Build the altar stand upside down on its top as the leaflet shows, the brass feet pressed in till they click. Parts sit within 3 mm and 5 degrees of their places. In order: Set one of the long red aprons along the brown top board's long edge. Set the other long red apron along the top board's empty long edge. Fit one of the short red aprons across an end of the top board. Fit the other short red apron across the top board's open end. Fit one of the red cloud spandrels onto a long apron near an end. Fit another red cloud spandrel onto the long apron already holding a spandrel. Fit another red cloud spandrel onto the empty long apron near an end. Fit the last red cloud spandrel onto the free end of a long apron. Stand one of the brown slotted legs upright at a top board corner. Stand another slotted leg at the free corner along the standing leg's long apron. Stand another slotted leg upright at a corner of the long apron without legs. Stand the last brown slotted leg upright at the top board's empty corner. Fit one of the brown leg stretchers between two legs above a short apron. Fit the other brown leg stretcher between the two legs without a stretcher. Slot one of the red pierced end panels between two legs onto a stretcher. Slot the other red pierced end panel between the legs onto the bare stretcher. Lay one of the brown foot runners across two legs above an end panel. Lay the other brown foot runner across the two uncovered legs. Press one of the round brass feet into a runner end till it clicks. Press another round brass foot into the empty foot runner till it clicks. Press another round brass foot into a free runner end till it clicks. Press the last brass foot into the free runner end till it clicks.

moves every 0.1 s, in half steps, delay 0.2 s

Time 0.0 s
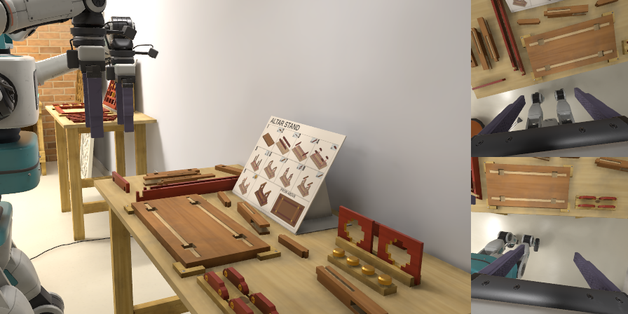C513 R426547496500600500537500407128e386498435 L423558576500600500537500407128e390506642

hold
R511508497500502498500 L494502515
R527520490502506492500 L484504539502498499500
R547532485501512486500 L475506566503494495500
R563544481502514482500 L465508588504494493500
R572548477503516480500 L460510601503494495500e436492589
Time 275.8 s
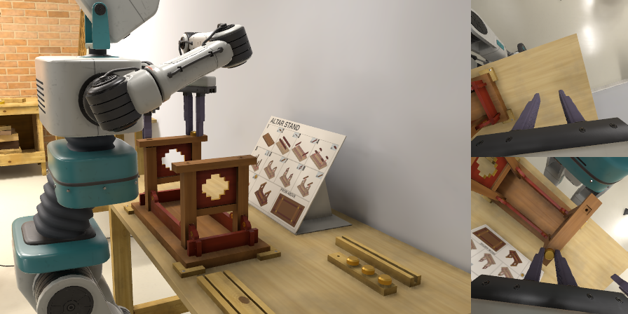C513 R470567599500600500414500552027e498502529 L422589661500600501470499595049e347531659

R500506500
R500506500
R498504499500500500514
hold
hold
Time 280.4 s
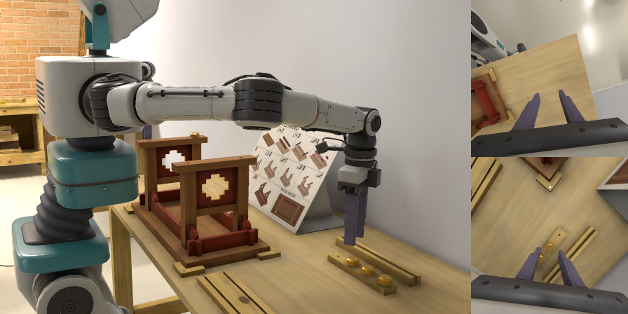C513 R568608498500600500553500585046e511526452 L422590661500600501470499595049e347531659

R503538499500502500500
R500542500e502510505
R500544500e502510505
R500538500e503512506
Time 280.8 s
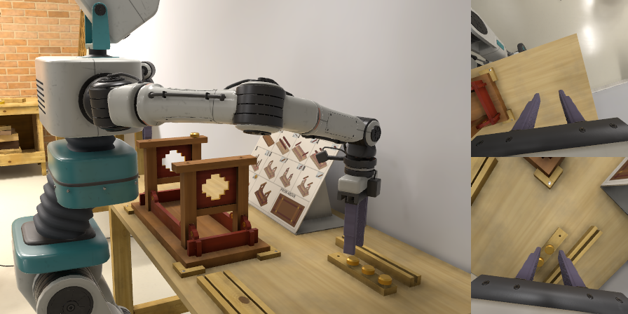C513 R568615498500600500554500584046e512528453 L422590661500600501470499595049e347531659

R500524500
hold
hold
R500500500500500500460
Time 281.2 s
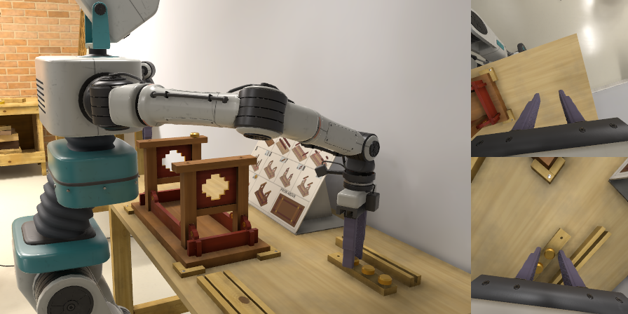C513 R568621498500600500554500584046e512530454 L422590661500600501470499595049e347531659

R500500500500500500460
R500500500500500500460
hold
R500500500500500500460
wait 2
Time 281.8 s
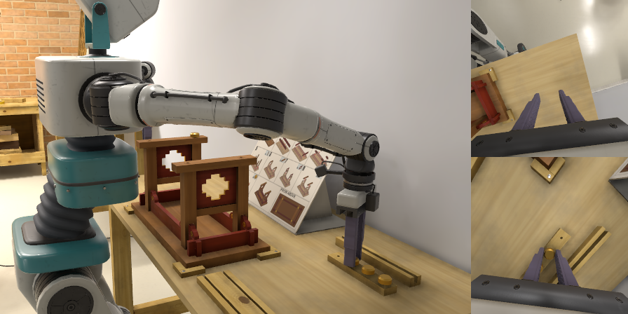C513 R569621498500600500554500584027e512530454 L422590661500600501470499595049e347531659

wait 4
R500474500
R496446503
R478424511500496500500
R458414519500492500500
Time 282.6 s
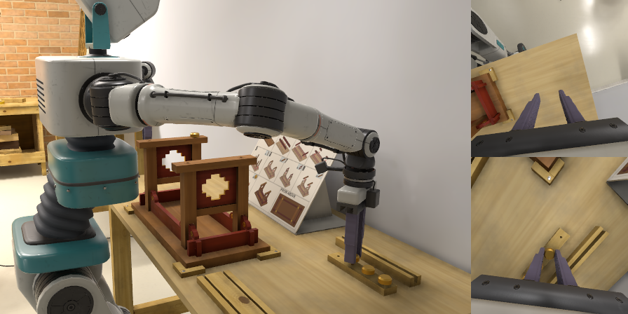C513 R568615498500600500554500584027e512528453 L422590661500600501470499595049e347531659

R445412528500490500500
R435418534499492502500
R431424536499492502500
R429424537501492503500e490468493
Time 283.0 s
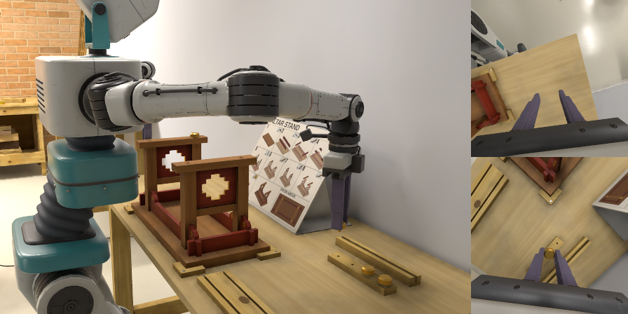C513 R557597504501600500549499587027e508521447 L422590661500600501470499595049e347531659

R426426538501492503500
R423430539499490502500
R423432539499490502500
R422432541501492503500
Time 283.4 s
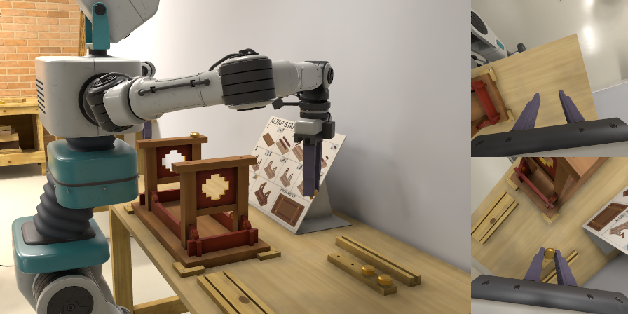C513 R541580512501600500543499590027e506515445 L422590661500600501470499595049e347531659

R421434542501492503500
R419438543499492502500
R416442544499492502500e502460530
R415446546501490503500e500456534
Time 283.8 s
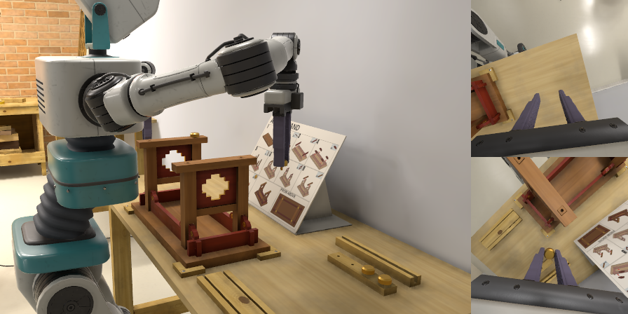C513 R524566521501600500537499593027e506509449 L422590661500600501470499595049e347531659

R411458546501490503500 L500500500
R411474546501492503500
R435502534499494502500
R464524522501494503500
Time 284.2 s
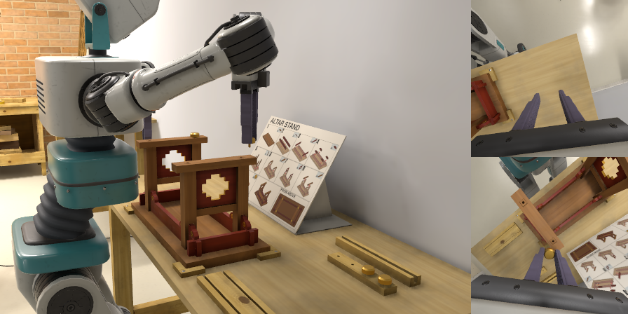C513 R504557531501600500530500595027e506500456 L422590661500600501470499595049e347531659

R484522510
hold
R500500500
hold
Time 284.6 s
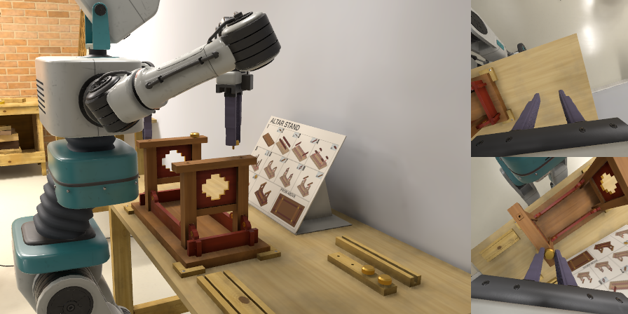C513 R499560534500600500528500596027e507500459 L422590661500600501470499595049e347531659

R503502499
R513508498
R521512495
R523514494
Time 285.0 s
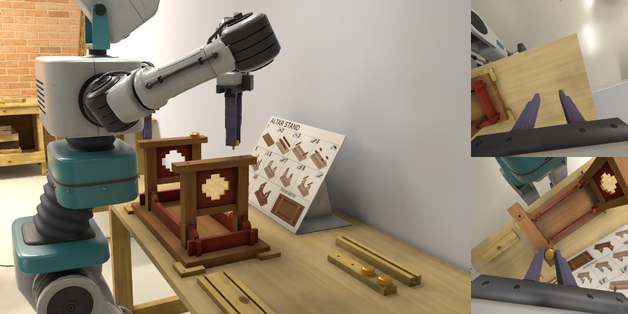C513 R500561533500600500528500596027e507501459 L422590661500600501470499595049e347531659

R521514495
R513512498
R505510498
R501506498
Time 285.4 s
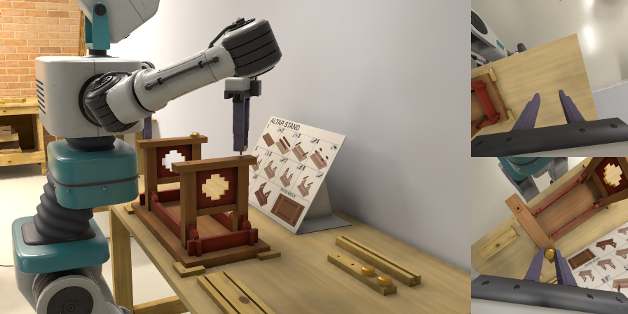C513 R505564532500600500528500596027e508503457 L422590661500600501470499595049e347531659

R500504500
hold
hold
R499500502
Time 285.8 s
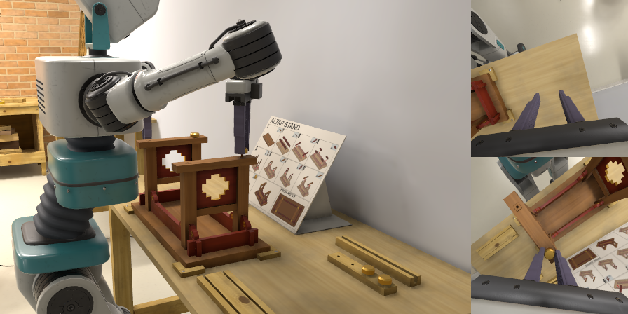C513 R505565532500600500528500596027e508503457 L422590661500600501470499595049e347531659

hold
R498500499
hold
R501500498
R503500499
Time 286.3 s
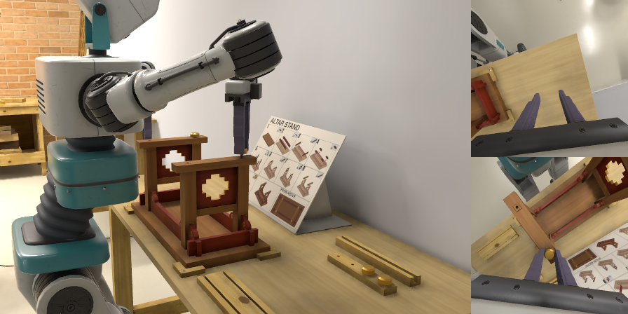C513 R505565532500600500528500596027e508503457 L422590661500600501470499595049e347531659

R502504501
R500506500
R500508500
R500506500
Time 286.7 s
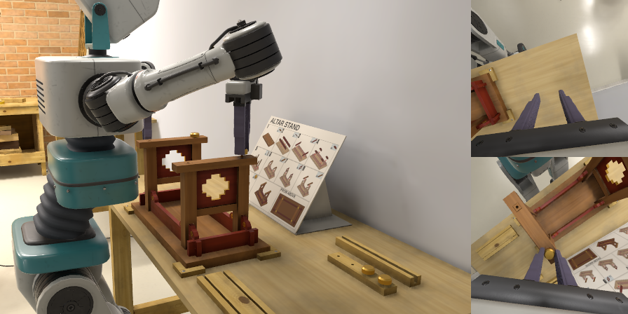C513 R505566532500600500528500596027e508504457 L422590661500600501470499595049e347531659

R500504500
hold
hold
hold
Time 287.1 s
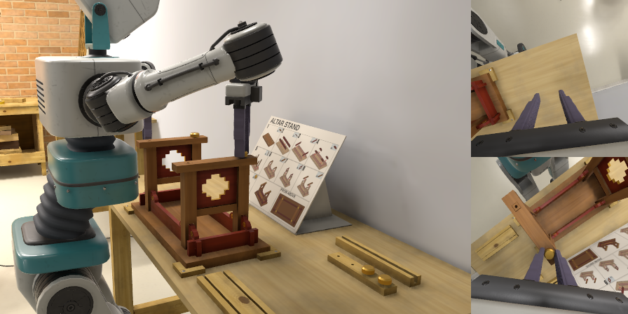C513 R505567532500600500528500596027e508504457 L422590661500600501470499595049e347531659

R500506500
R500512500
R500514500
R500520500
R501524498
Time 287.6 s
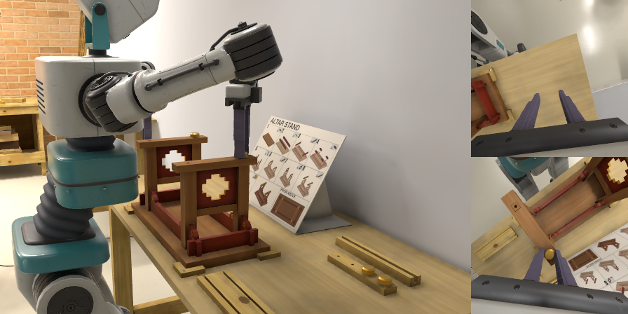C513 R505567532500600501528499596027e508505457 L421590661500600501470499595049e347531659

R501526498
hold
hold
R503516499
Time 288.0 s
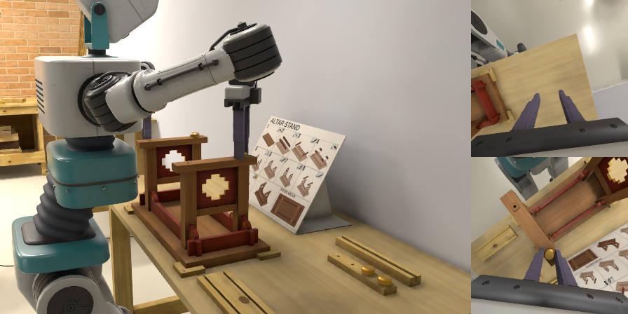C513 R504568532501600501528499596027e509505457 L421590661500600501470499595049e347531659

R503508499
R501502498
R501498498
R500494500
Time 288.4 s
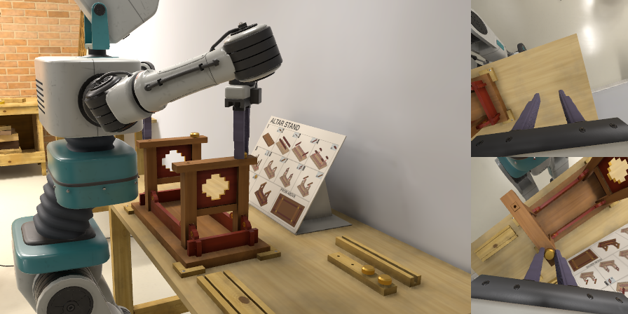C513 R505568532500600501528499596027e509505457 L422590661500600501470499595049e347531659

R500492500
hold
hold
hold
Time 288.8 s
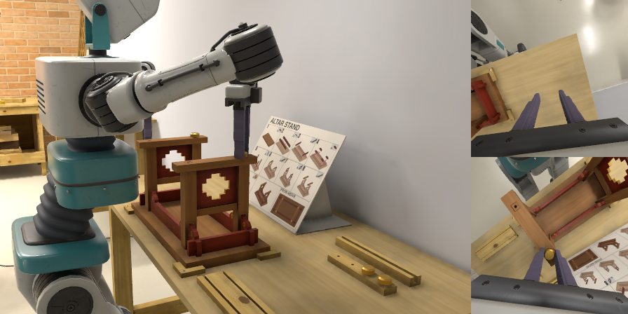C513 R505567532500600501528499596027e508505457 L422590661500600501470499595049e347531659

hold
R500500500
R500504500
R500506500e498494504
R500504500498500499514
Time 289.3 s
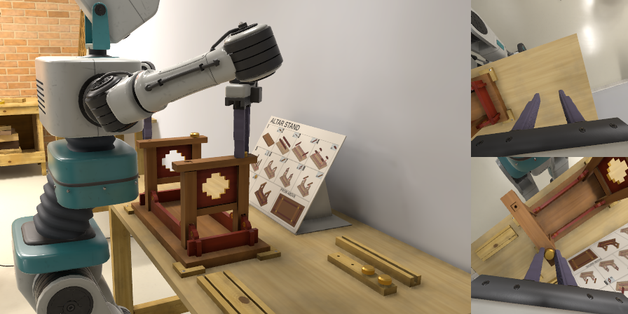C513 R505568532500600501528499596027e509505457 L422590661500600501470499595049e347531659

R500502500
hold
hold
hold
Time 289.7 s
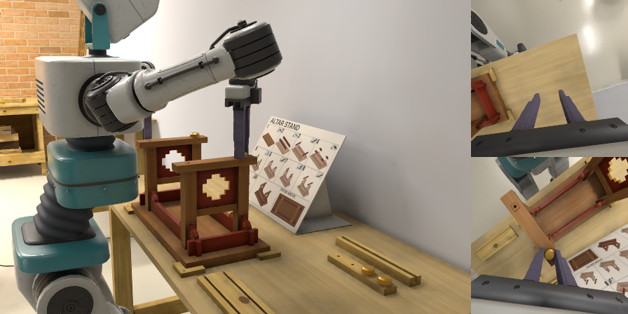C513 R505568532500600500528500596032e508504457 L422590661500600501470499595049e347531659

hold
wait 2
R501476498502502501500
R510456494502504501500
R539470473504512502500
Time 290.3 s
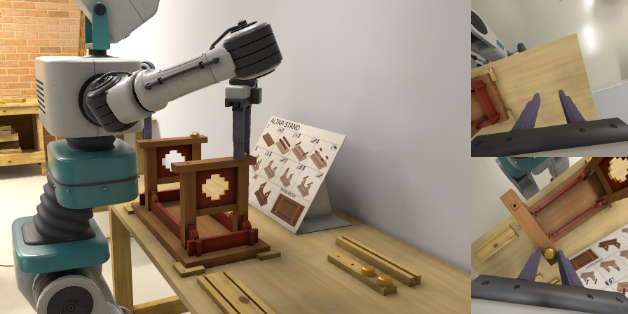C513 R505568532500600500528500596041e508503457 L422590661500600501470499595049e347531659

R567498454505520503500
R581524445506524505500
R580536447506524505505
R577542448504524505500
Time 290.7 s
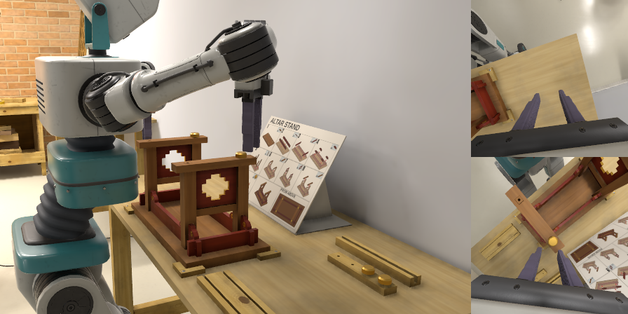C513 R515563525498600504539497592041e505508448 L422590661500600500470499595049e347531659

R577544448505524503500
R579546449505524503500e486524470
R576548450504524505500
R575548451504524505500
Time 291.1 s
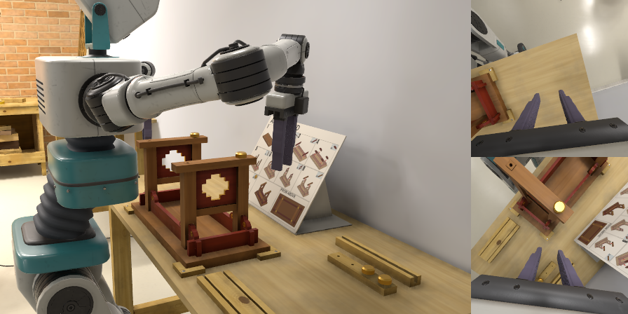C513 R532573514495599509555495583044e503515440 L422590661500600500470499595049e347531659

R576552450504524505500
R575552451506524505500
R572554452506524505500
R572554452504524505500
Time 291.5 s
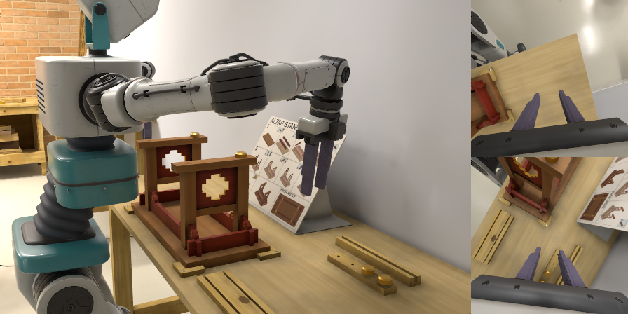C513 R549584502492599514570496571046e503520439 L422590661500600501470499595049e347531659

R572556454503524506500
R571558456503524506500
R569560459503522506500
R552552469503518504500
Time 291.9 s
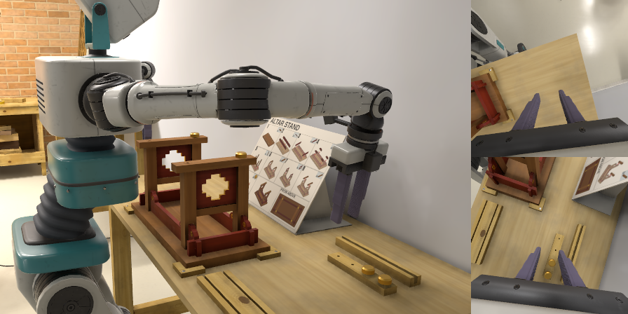C513 R565596491489597519582498557046e507525444 L422590661500600501470499595049e347531659

R533540481501514503500
R517522493
R506508501501502498500
hold
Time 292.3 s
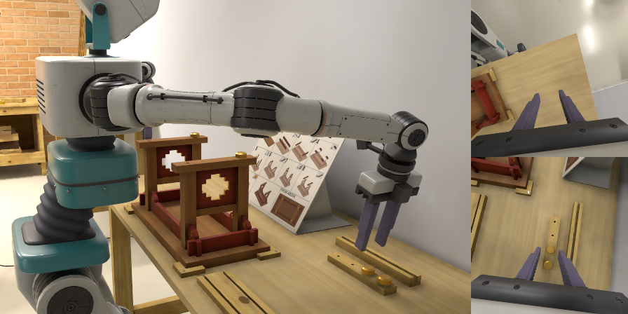C513 R575607485487597523589501546046e511530452 L422590661500600501470499595049e347531659

hold
R497512505
R497528510
R494538511
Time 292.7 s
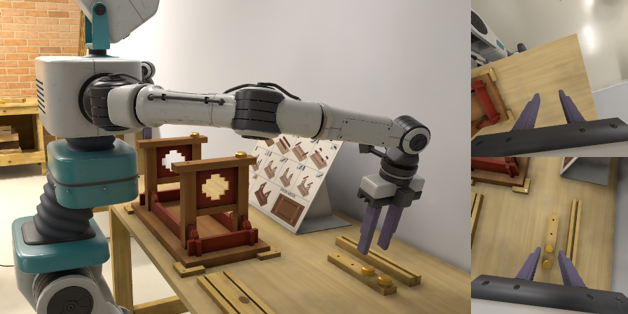C513 R575607485489597523589500546046e511530451 L422590661500600501470499595049e347531659

R494540511
R494542511
R496540512
R496524507e507502508
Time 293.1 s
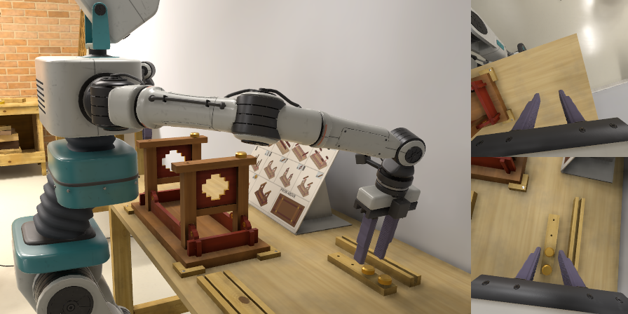C513 R574616487488597523589500546046e511534453 L422590661500600501470499595049e347531659

Re503494504
R500498500500500500500 Le498502499
R501502498500500500460
R501502498500500500460e502496501
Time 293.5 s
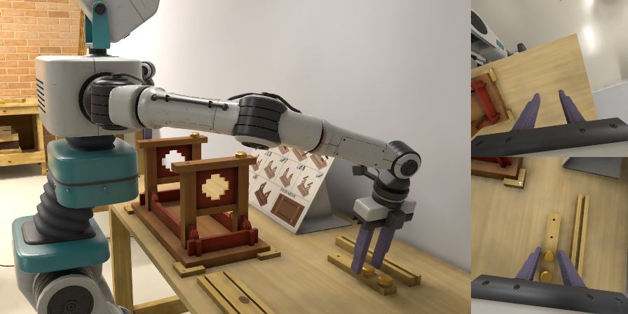C513 R573620489488597523589500546046e512535453 L422589661500600501470499595049e347530659

R500496500500500500460e504488505
R500498500500500500466e503496504
Re502502501
hold
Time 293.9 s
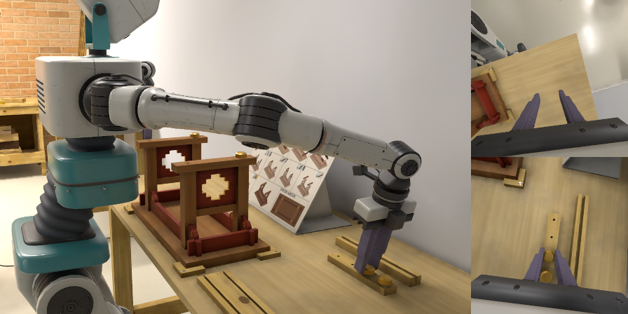C513 R573620489488597523589500546027e512534454 L422590661500600501470499595049e347531659

hold
hold
hold
R500476500
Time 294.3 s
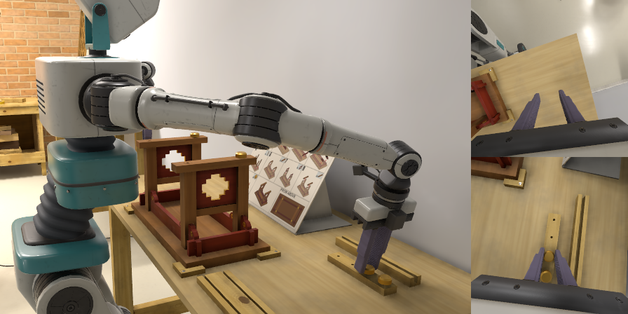C513 R573620489488597523589500546027e512534454 L422590661500600501470499595049e347531659

R499446502500498500500
R494418503498490499500
R485402508496480498500
R474398516497476496500
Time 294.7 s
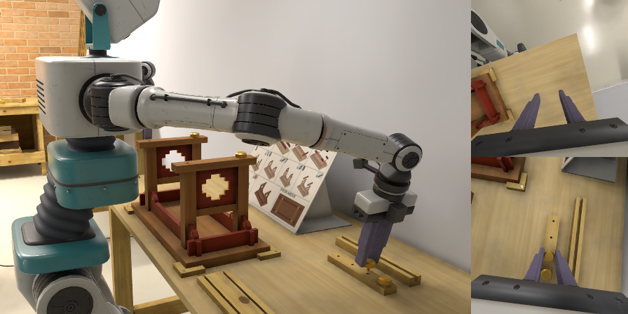C513 R573612489488597523588500548027e511529451 L422590661500600501470499595049e347531659

R461402523499476497500
R450408530498476499500
R442416537497476501500
R434424544497474501500
